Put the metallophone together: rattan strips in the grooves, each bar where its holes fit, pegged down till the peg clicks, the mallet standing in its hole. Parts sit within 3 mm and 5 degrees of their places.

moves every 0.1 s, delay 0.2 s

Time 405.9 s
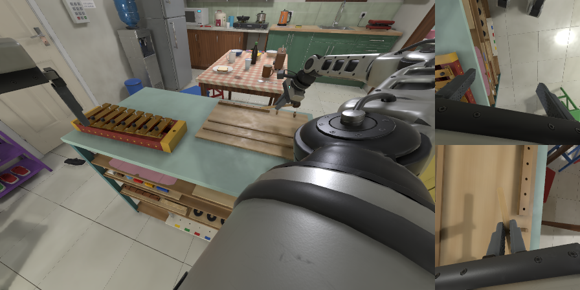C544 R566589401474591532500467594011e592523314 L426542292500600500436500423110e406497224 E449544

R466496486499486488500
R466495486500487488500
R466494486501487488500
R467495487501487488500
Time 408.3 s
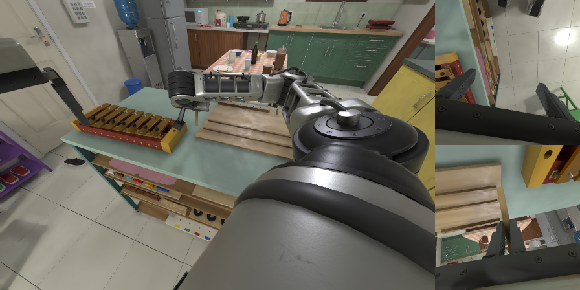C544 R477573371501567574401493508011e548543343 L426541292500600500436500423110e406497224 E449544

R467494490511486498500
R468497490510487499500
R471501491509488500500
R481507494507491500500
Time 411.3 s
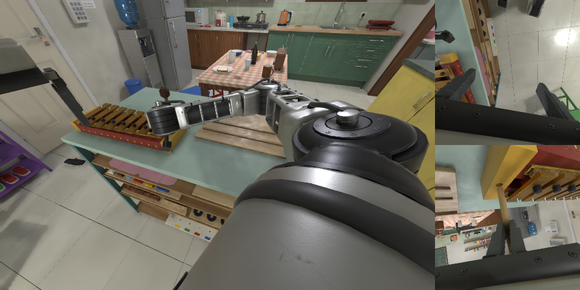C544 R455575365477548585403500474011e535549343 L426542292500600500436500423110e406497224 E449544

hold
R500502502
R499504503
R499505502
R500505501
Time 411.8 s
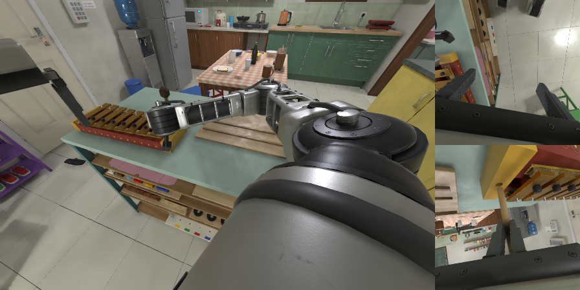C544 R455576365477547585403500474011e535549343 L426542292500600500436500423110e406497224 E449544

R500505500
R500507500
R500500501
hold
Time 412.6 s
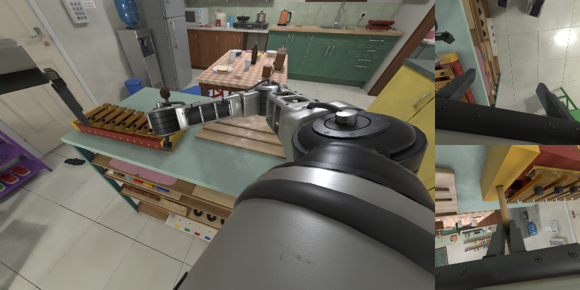C544 R455577366477547585403500474011e535550343 L426542292500600500436500423110e406497224 E449544

R500497498
R500495497
R500496497
hold
R500499500
hold
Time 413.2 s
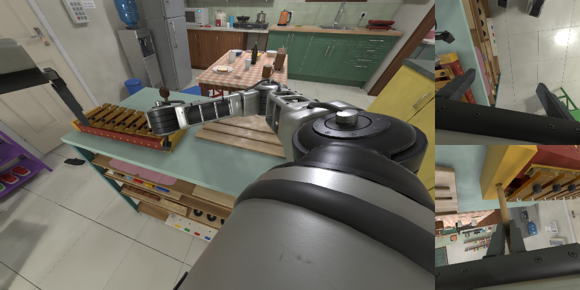C544 R455575365477547585403500474011e535549343 L426542292500600500436500423110e406497224 E449544

R500500500
R501503499
R501505498
R500505498
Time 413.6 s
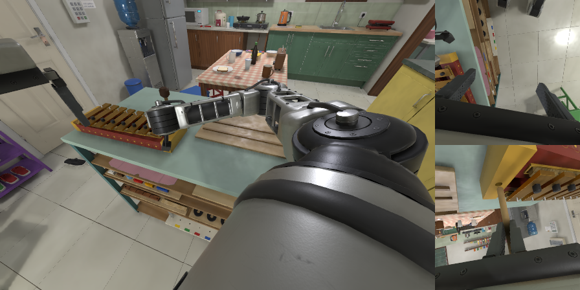C544 R455575365477547585403500474011e535549343 L426542292500600500436500423110e406497224 E449544

R500505499
R500505500
R500507500500500500500
R500507500
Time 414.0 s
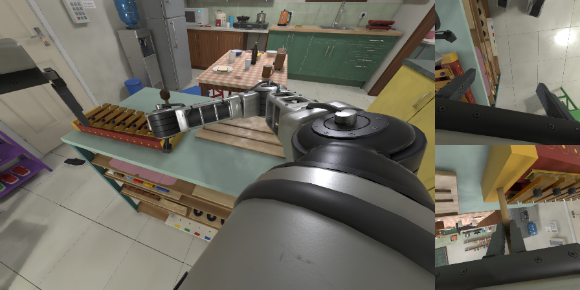C544 R455577364477547585403500474011e535550343 L426542292500600500436500423110e406497224 E449544

R500505500
R500505500
R500506500
R500506501
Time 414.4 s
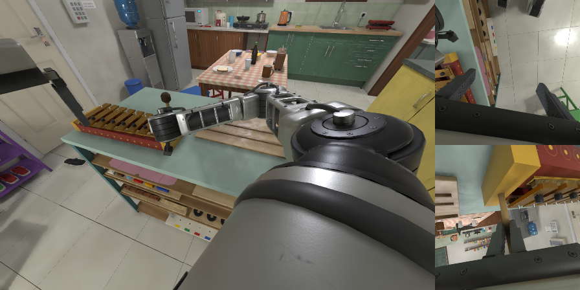C544 R455580364477547585403500474011e535551343 L426542292500600500436500423110e406497224 E449544

R500505501
R499505500
R499505500
R500506500
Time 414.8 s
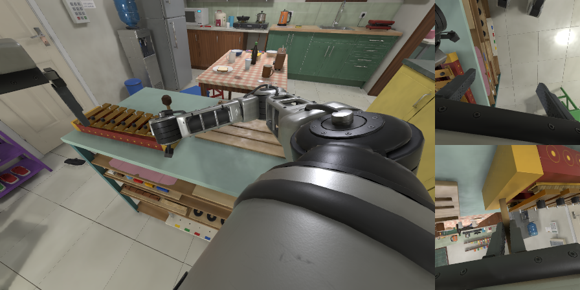C544 R455582365477547585403500474011e535552342 L426542292500600500436500423110e406497224 E449544

R500506501
R500505501
R500504500
hold
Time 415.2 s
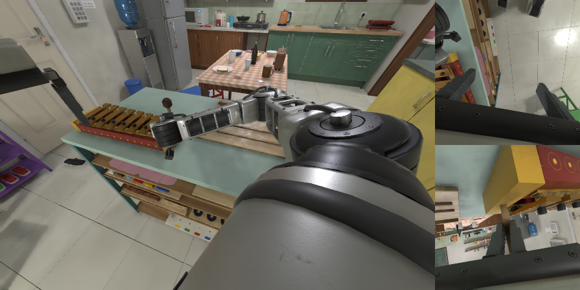C544 R455585365477547585403500474011e535553342 L426542292500600500436500423110e406497224 E449544

R500500500
hold
hold
hold
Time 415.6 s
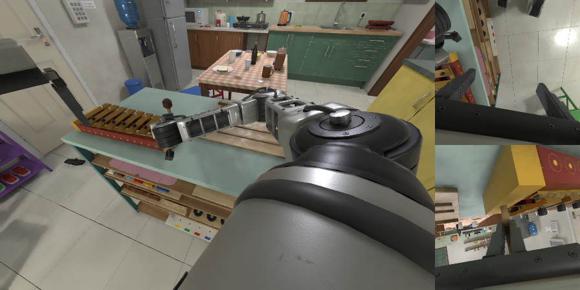C544 R455585365477547585403500474011e535554342 L426542292500600500436500423110e406497224 E449544

hold
hold
R500500500500500500514
hold
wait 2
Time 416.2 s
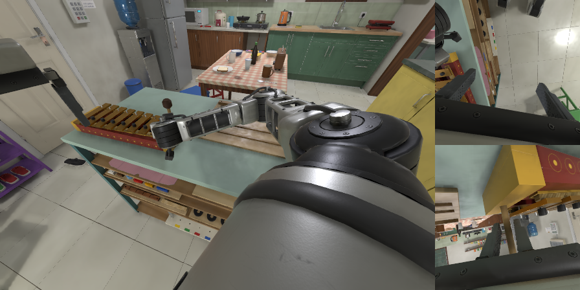C544 R455585365477547585403500474025e535554342 L426542292500600500436500423110e406497224 E449544

hold
R502499495
R504497487
R507493477
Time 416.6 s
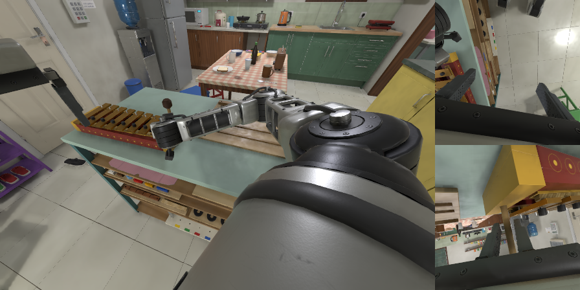C544 R455585364477547585403500474025e535554342 L426542292500600500436500423110e406497224 E449544

R508489469499500500500
R509481467495500499500
R509473469491500497540
R507472476491500497540e488486504
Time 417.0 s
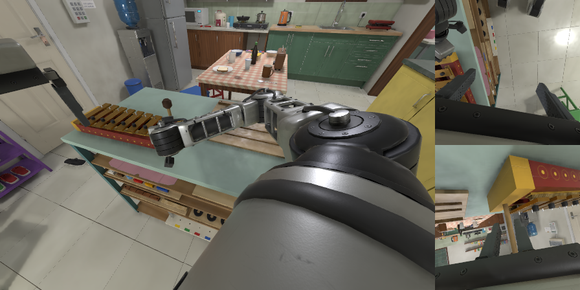C544 R458581353477549584403500474025e534555342 L426542292500600500436500423110e406497224 E449544

R504475482492500498540e487469507
R503478486492500498540e490457508
R504482489494501498528e494464506
R504486491495501498500e496476503
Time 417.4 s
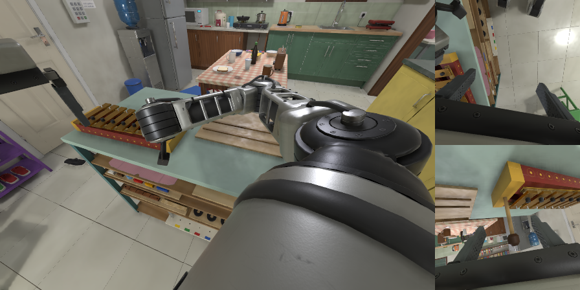C544 R460570343478560577404499473096e529547344 L426542292500600500436500423110e406497224 E449544

R502492495e498489501
Re499496500
hold
hold
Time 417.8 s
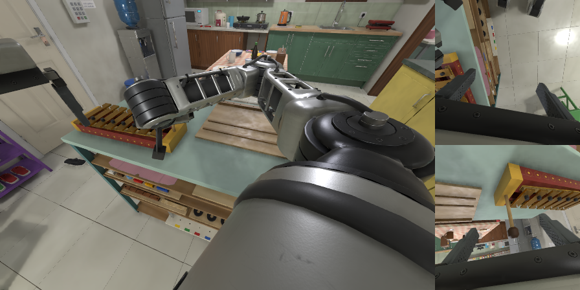C544 R462565340480565574403500474110e528536345 L426542292500600500436500423110e406497224 E449544

hold
hold
hold
hold
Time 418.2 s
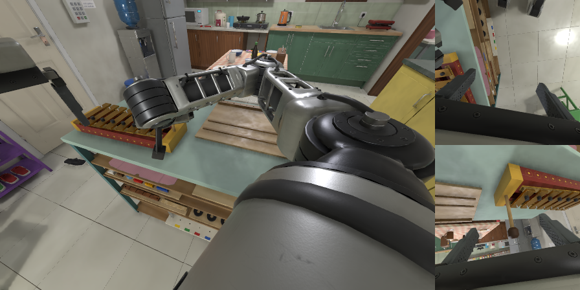C544 R462564340480565574403500474110e527535345 L426541292500600500436500423110e406497224 E449544

hold
hold
hold
hold
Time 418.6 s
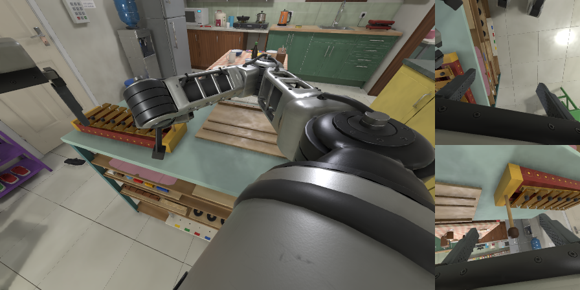C544 R462564340480565574403500474110e528535345 L426541292500600500436500423110e406497224 E449544

done
